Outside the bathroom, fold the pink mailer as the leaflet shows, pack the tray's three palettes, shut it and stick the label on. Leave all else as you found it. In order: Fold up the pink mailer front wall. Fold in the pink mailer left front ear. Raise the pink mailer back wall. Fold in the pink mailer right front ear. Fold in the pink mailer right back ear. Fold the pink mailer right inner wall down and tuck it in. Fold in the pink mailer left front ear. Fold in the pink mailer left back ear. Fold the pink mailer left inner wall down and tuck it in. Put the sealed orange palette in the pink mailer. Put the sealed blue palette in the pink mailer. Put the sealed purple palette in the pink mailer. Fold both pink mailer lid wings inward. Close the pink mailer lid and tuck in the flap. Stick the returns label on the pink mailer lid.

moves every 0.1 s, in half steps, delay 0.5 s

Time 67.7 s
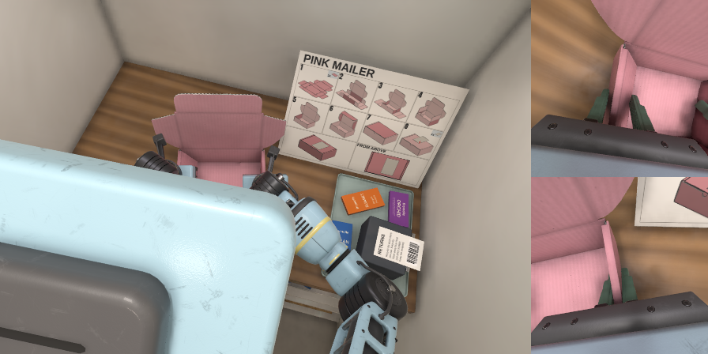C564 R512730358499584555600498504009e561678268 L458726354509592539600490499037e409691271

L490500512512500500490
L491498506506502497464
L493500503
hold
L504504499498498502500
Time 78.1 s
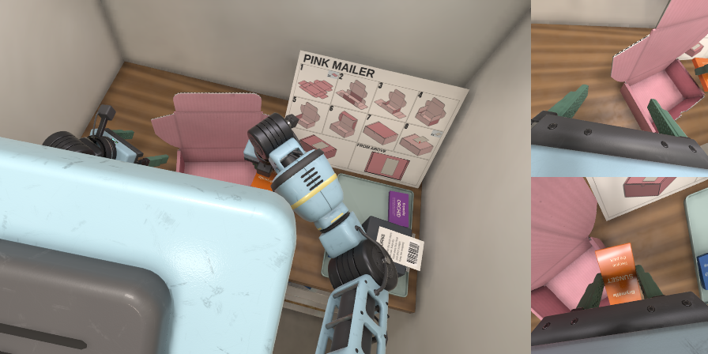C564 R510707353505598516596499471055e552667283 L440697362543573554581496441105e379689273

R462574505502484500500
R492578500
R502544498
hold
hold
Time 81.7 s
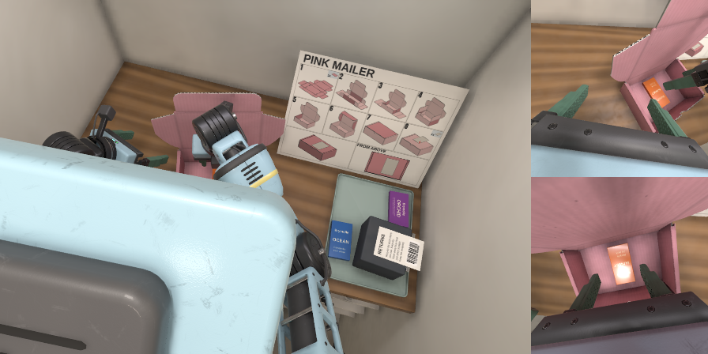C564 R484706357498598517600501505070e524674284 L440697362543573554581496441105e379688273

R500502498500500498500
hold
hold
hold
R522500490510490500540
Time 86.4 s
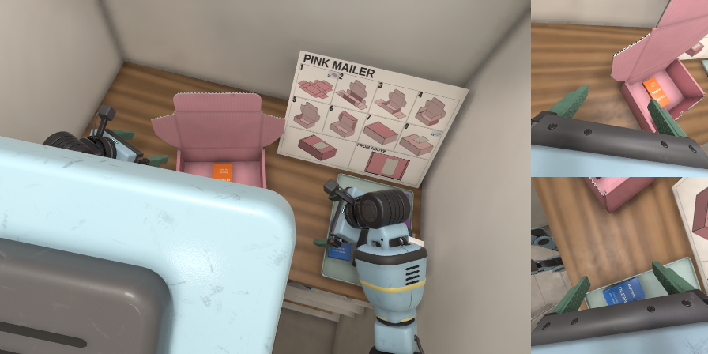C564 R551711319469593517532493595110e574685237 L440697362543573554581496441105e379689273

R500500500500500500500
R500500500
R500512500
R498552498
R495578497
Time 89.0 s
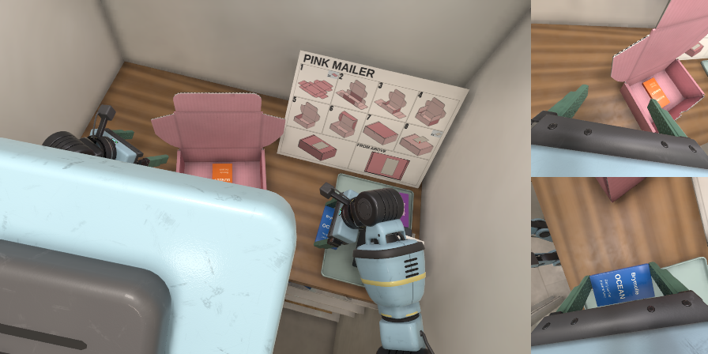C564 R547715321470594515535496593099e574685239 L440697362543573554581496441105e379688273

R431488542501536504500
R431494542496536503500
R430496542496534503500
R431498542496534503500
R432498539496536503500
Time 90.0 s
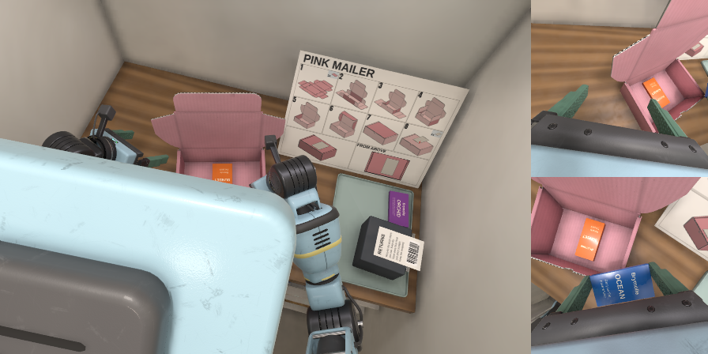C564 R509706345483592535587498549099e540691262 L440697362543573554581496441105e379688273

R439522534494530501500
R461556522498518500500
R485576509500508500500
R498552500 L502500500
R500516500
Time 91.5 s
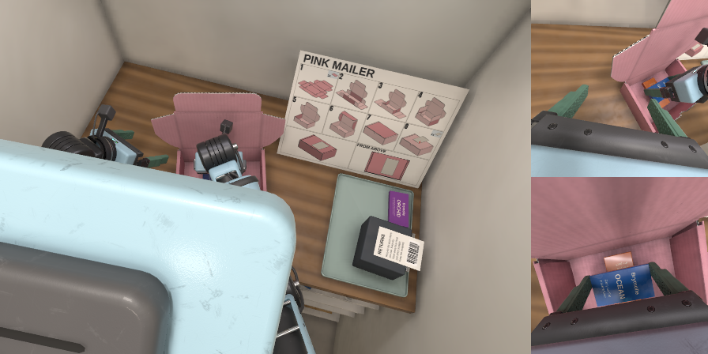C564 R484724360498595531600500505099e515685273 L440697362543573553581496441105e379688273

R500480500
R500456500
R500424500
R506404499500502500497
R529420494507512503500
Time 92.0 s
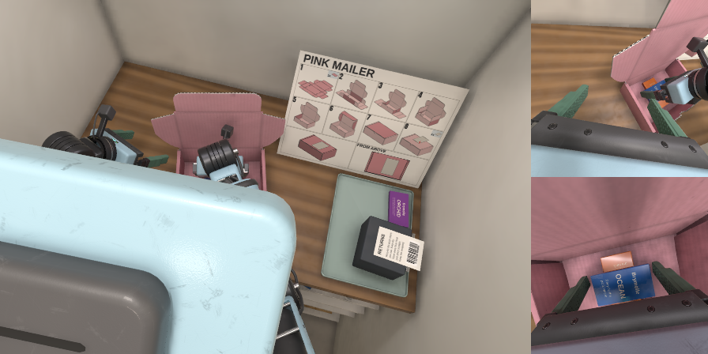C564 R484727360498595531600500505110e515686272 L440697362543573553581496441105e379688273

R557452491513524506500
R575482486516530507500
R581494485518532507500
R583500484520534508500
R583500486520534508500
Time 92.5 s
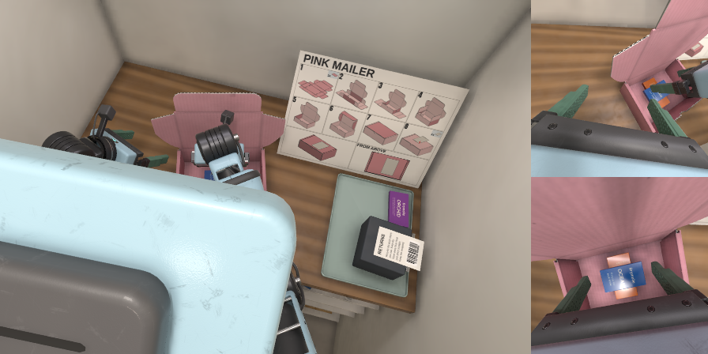C564 R486708359498594534600501501107e516684275 L440697362543573554581496441105e379688273

R585500486516534507500
R589500485514536508500
R594502482508536509500
R596502482502538510500
R599500483498538511500
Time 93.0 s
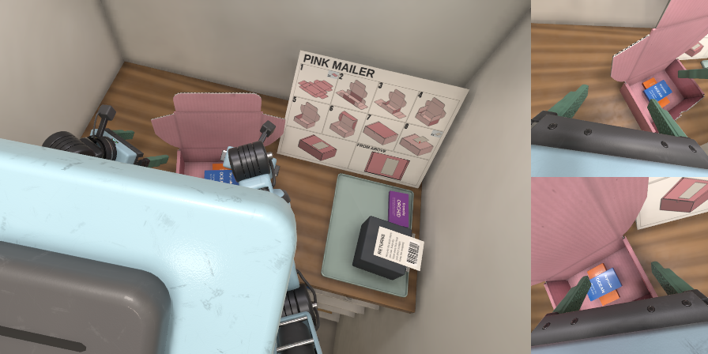C564 R507706355504587548596511473107e526693263 L440697362543573553581496441105e379688273

R597498484498538511500
R596500482498538511500
R594500482498538509500
R596500482496538509500
R596500482498538511500
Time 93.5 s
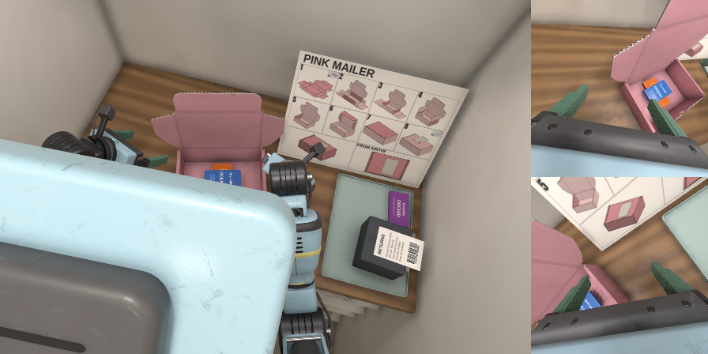C564 R533706351513585550579521443107e532696256 L440697362543573554581496441105e379688273

R596500482498538511500
R596500482496538509500
R594498482491538506500
R590500483489536504500
R590500483484536501500
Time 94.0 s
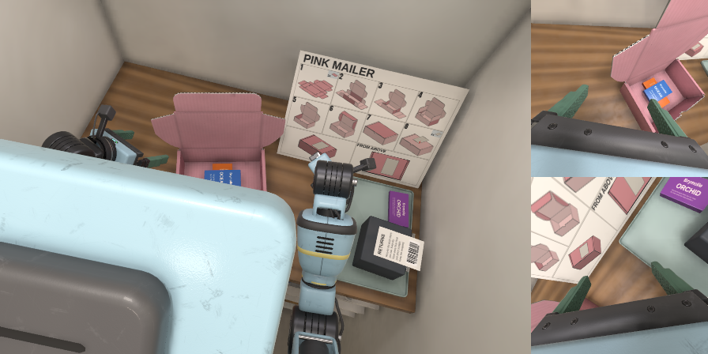C564 R556706347521588543556525421107e536696257 L440697362543573553581496441105e379688273

R588500483482536501500
R586498484482534501500
R585498484482534501500
R585500484482536501500
R581508485482532501500
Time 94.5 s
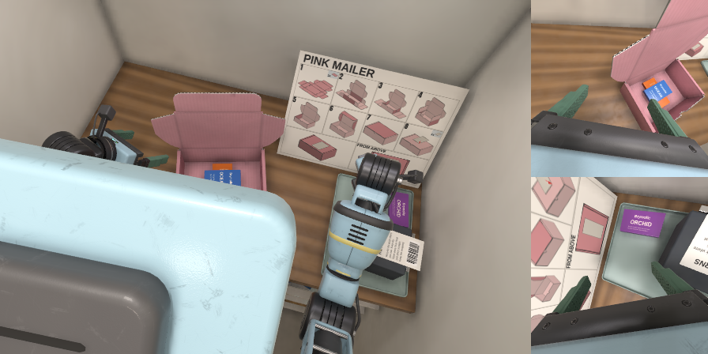C564 R581706342527592528523522405107e542692261 L440697362543573554581496441105e379688273

R559542489488524500500
R531574494494514499500
R511560496
hold
R498502500
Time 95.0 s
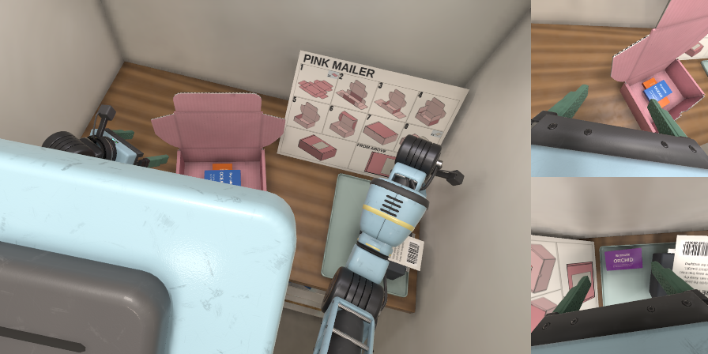C564 R604706338530595502491505401107e553680271 L440697362543573554581496441105e379688273

hold
hold
hold
R500498502
hold
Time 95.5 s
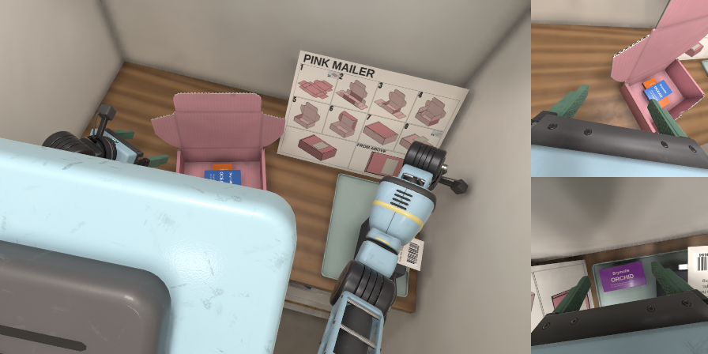C564 R611717336530595495482500402107e556676273 L440697362543573554581496441105e379688273

hold
hold
R504542499
R508578499500500498500
R506572497
R502538500
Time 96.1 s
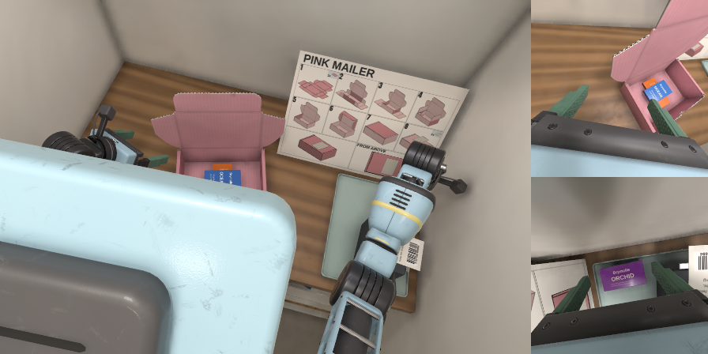C564 R610717337530595495482501402107e556676273 L440697362543573553581496441105e379688273

R498514500
hold
R498508500
hold
R498506500498500502460
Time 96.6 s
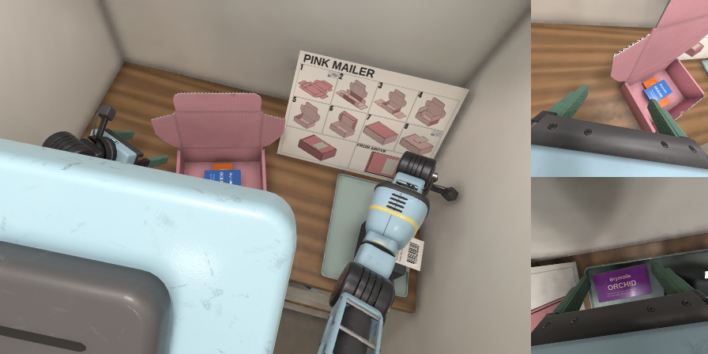C564 R611728336531595494482500402107e556677273 L440697362543573553581496441105e379688273

R498502502498500500460
R500500500498500500460
R500500500498500500490
R500498500500500500490
R500476500500500500490
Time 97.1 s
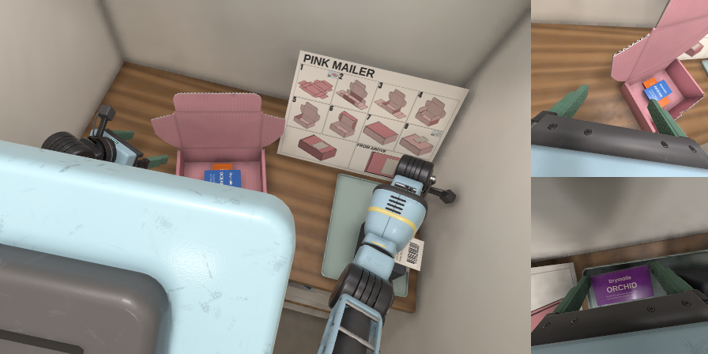C564 R611730336531595495482501402107e556677272 L440697361543573553581496441105e379688273

R500450500
R500420500
R496404501500498500500
R474414505502490500500e500504498
R451438509506480499500
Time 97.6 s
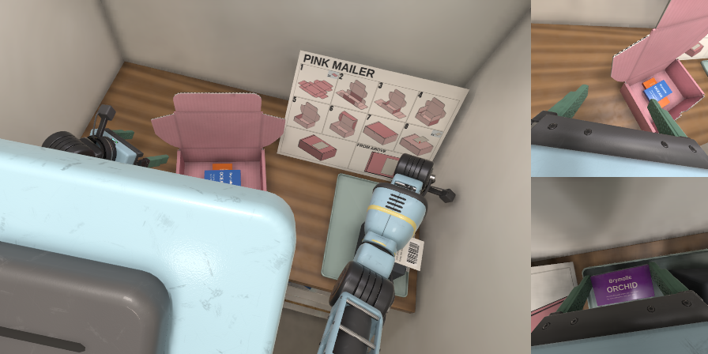C564 R611730337531595495482500402099e556677273 L440697362543573554581496441105e379688273

R429472511508472500500
R415488516510466500500
R410502517510464500500
R410502517510464500500
R410502517508464500500
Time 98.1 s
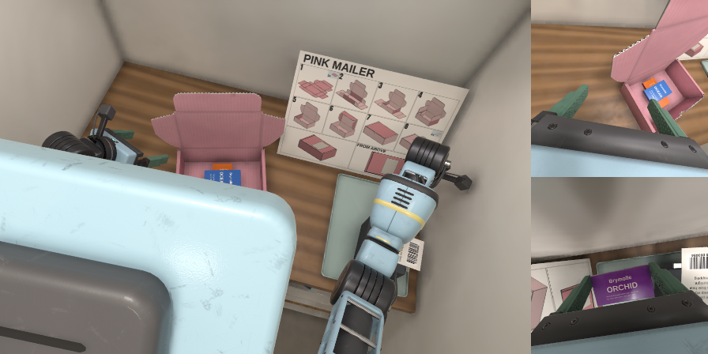C564 R609710337531595497485502401099e556676273 L440697362543573554581496441105e379688273

R410500517506462499500
R408500517504462497500
R408502517503464495500
R408502519501464496500
R408502517501462496500e480508494
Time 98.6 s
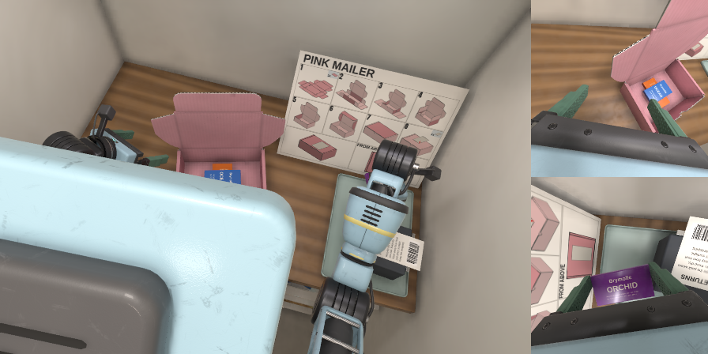C564 R588706341530594515515511402099e547687267 L440697362543573553581496441105e379689273

R408500517501462496500
R410500517501462496500
R408500517499462496500
R406500518499462496500
R406500518501462496500
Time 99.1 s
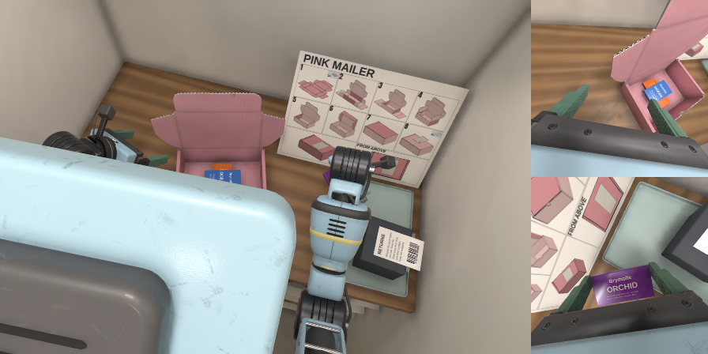C564 R563707346525593528548513413099e538692263 L440697362543573553581496441105e379689273

R405502516501464496500
R407500515499464494500
R408500517495462495500
R410500517493462497500
R410500517491464498500
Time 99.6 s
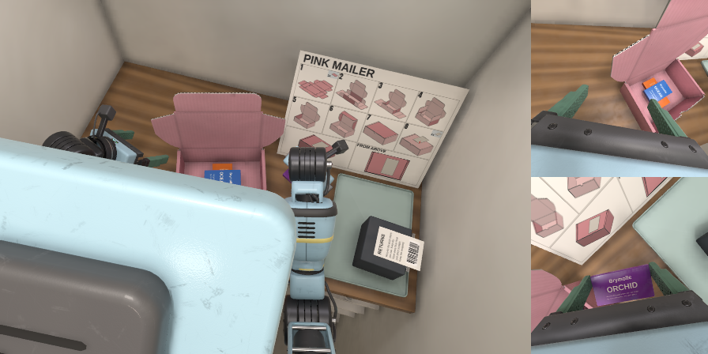C564 R538706350518591536576510436099e532693263 L440697362543573553581496441105e379688273

R410500517491464496500
R410500517491464496500
R412500517491464498500
R415506514491466498500
R439542510493474497500
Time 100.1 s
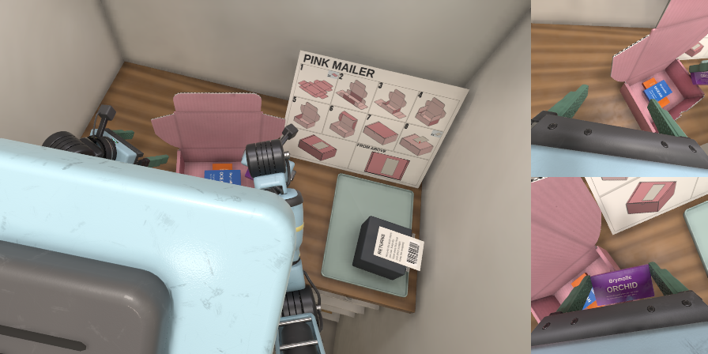C564 R513707355509592539594505465099e525691266 L440697362543573554581496441105e379688273

R464572505498486498500
R486558501498494500500
R498520500
hold
hold
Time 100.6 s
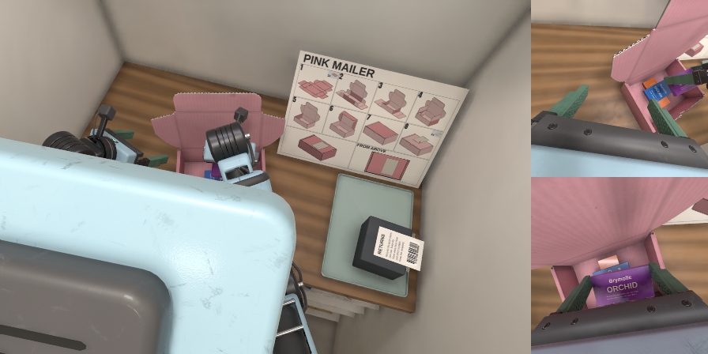C564 R489707359501595532600500498099e516684275 L440697362543573554581496441105e379688273

hold
R500500500
R498510500
R494528501500500502500
R494536501
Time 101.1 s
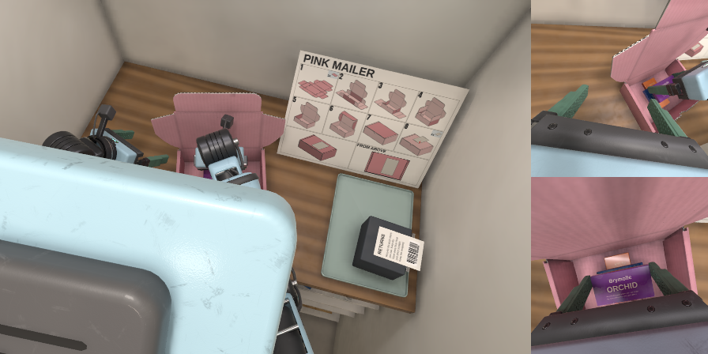C564 R484717360499595531600499505099e514685274 L440697362543573554581496441105e379688273

R498528500
R500514500500500500514
R502506500
R500502500
hold
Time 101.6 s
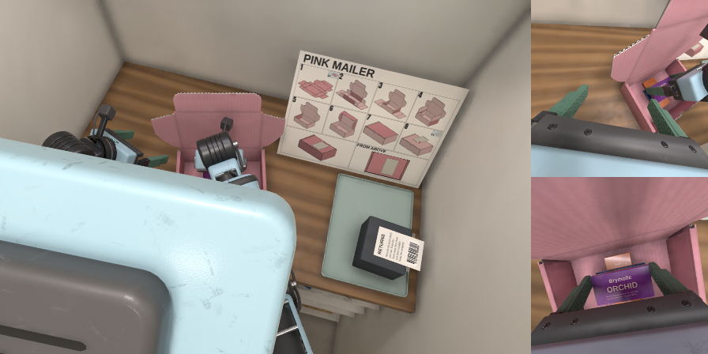C564 R484722360498595531600500505099e513685273 L440697362543573553581496441105e379688273

R500490500
R500468500
R500442500
R500418500
R515422503504494501495
R542448508511482506500
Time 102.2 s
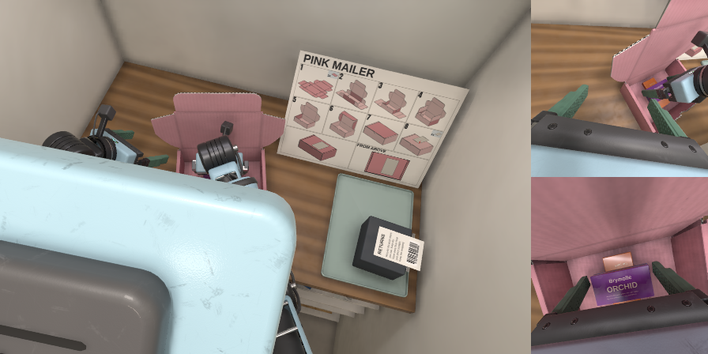C564 R484724360498595531600500505110e513685273 L440697362543573553581496441105e379688273

R563476511514474510500
R569482511516472509500
R567482510518472509500e570512483
R565482510518472509500
R565480510516472511500
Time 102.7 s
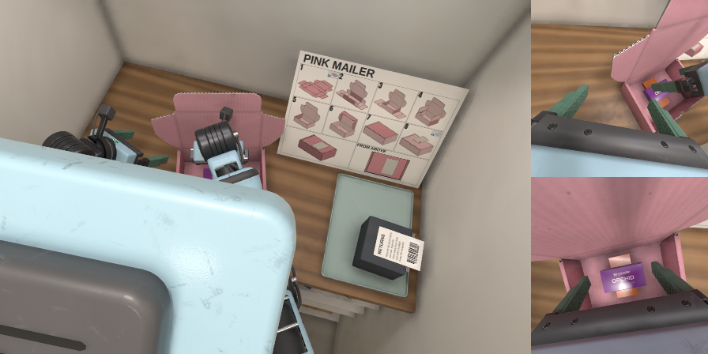C564 R486707360496594533600501508105e517684275 L440697362543573554581496441105e379688273

R565482510516472511500
R567482510516472509500
R567480508516472509500
R567478508518472511500
R567480508518472511500
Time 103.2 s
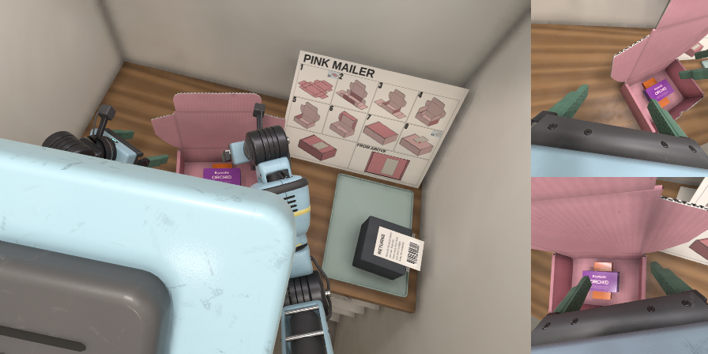C564 R503702363478587544594506534105e534687271 L440697362543573554581496441105e379688273

R552486506514478508500
R525492503
hold
hold
R500500500
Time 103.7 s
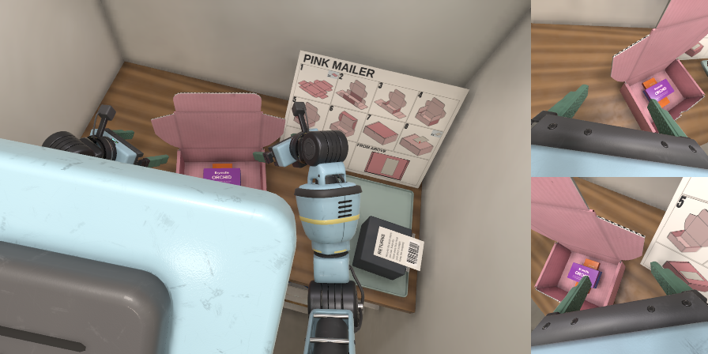C564 R521697365458577549581507559105e549685268 L440697362543573553581496441105e379688273

hold
R502502500
hold
hold
hold
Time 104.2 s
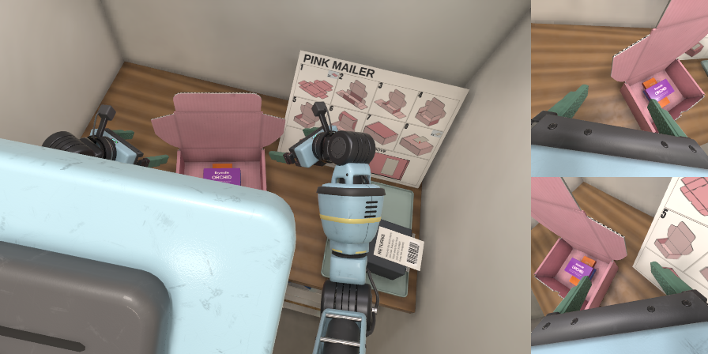C564 R526695366453573549576506565105e551684268 L440697362543573553581496441105e379688273

R471504530498484502500 L514500520500506500500
R445508555498472502500 L528502540498512498500
R439504544500480502500 L534502551495514497500
R450502514500494500460 L531502545497512496500
R468500492500500500460 L539498523500508498500
R485498486500500500460 L542496506500502500460
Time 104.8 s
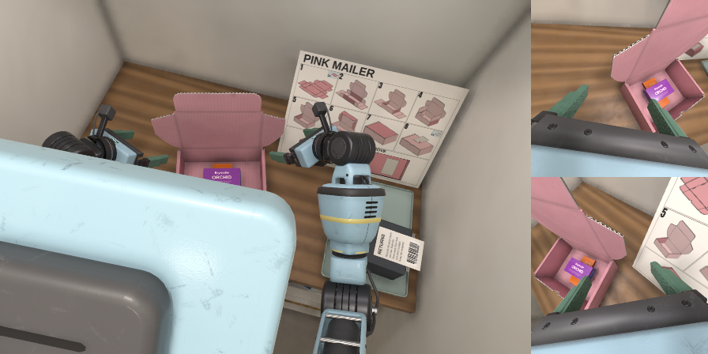C564 R526696366452574548575506565105e551684268 L440697362543573553580496441105e379688273

R495500493500500500460 L532498496500500500460
R498500498502502500460 L517500493500500500460
R495500497504512499460 L505502495500500500460
R495500493506522499460 L501500496500498500460
R492502491506528499469 L505500495504488501460
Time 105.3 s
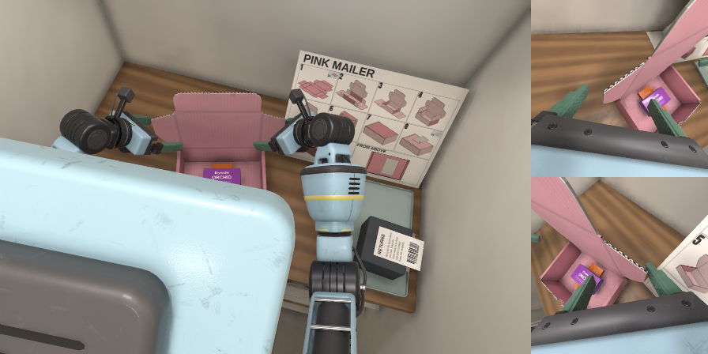C564 R513696372446573541567508574074e545679276 L451697372550573547574493433105e387682283

R492504491506530499500 L509500492506478501460
R497504493508530499500e478534468 L507500493506472501466
R494504491508530499500 L505502493506470501500
R496504491506530499500 L503502493507468503500
R498504490506530499500 L502502491506468501500
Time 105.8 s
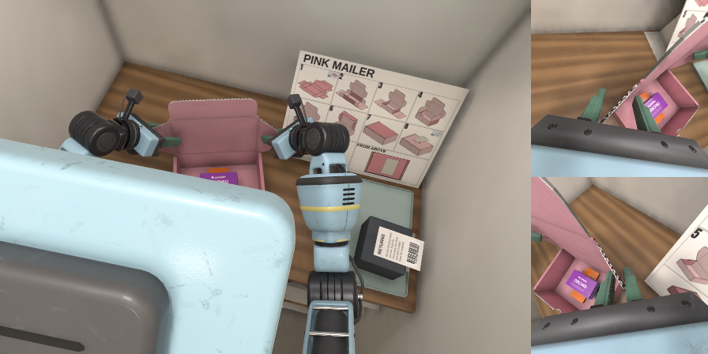C564 R512696371453572551576505564003e543684271 L453697370547573550576494436034e389683281

R496504491508532500500 L504502491506470499500
R496506491511534502500 L504502491506470499500
R494506491513536502500 L506502491507468497500
R492506491513536502500 L508504490507466497500
R492506491513536504500 L510504490507466495500e537508483
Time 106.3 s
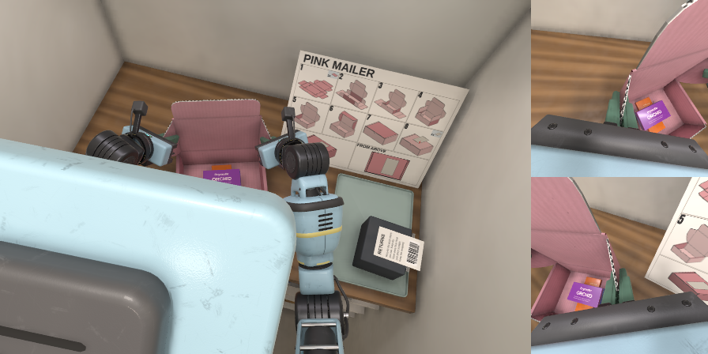C564 R511696369468568565590501544002e539691264 L455697368532570564590499456002e393688277

R492508489515532503500 L513506492507466495500
R495512487523520502500 L513506492507466495500
R497518482533506502500 L512508490509468494500
R498522478539498501500 L511512484515480495500
R498526476539496501500 L510516480522494496500
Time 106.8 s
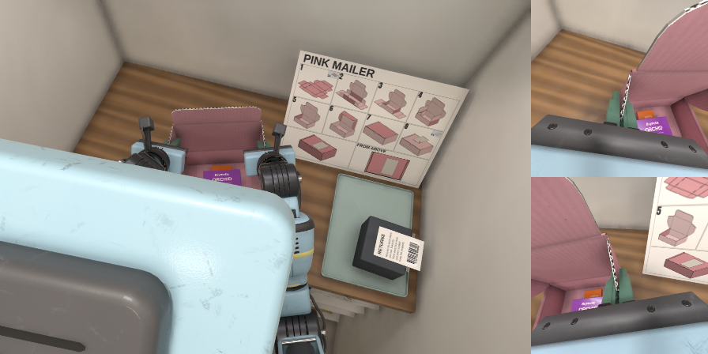C564 R510697366493560580600500509002e525698254 L456697366508562578599502488002e404692270

R496528478536496499500 L508518478526502499500
R495528483533498500500 L508518478529504501500
R495528485531498500500 L507520482529504501500
R495528485526496499500 L507520484526504499500e478512480
R494520489514496497500 L507522484524504499500e479508486
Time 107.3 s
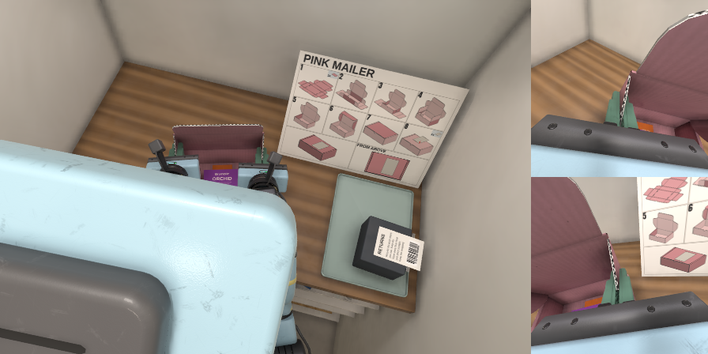C564 R510699361499535594600502500003e522704237 L457699362490544589599499512003e409696262

L507524484523506502500
L508520488514506501500
R494504503492498500500
hold
hold
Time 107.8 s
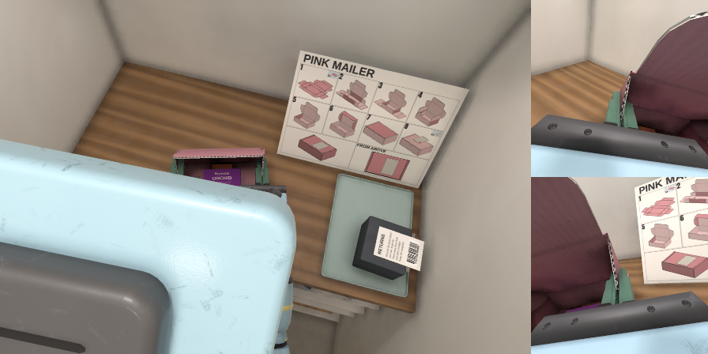C564 R510704358498507600600503502003e518706227 L457703358490517598599498510002e404700256

R494500503494498499524
hold
hold
hold
R501502496
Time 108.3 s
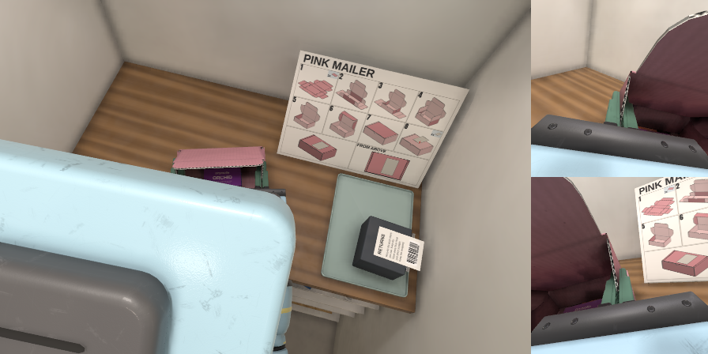C564 R510705357498506600600503502002e518706225 L457704357491508599600498510002e402701254

R508502468495494497500
R517502438491488494500
R521502427483490495500
R520494433481494495515
R528470456485492486500
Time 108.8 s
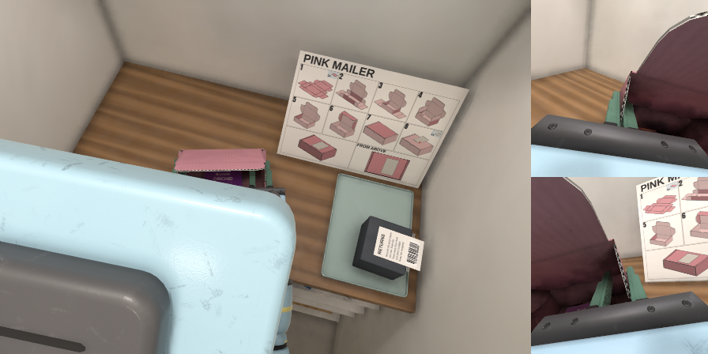C564 R509705357497508600600502503027e518706226 L458704356491506599600499509002e402701254

R541446478491488473500
R535438493494486469500
R520444498494484469500
R509450502494484467500
R503456504494484467500
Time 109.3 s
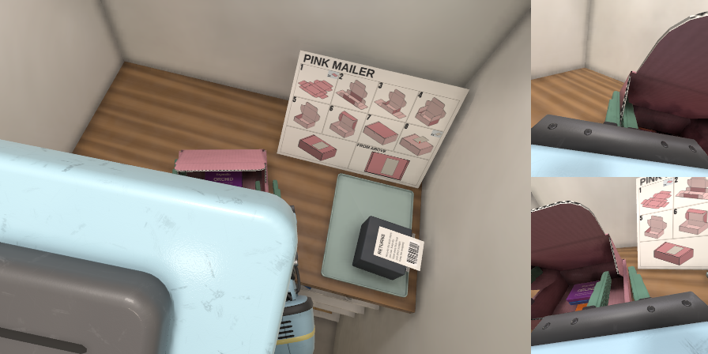C564 R514704342491520598600498510039e534706214 L458704356492506599600498508002e402701254

R501456504494484469500
R501456504494484469500
R503458506494486467500
R503458506494486467500
R501456504494484469500
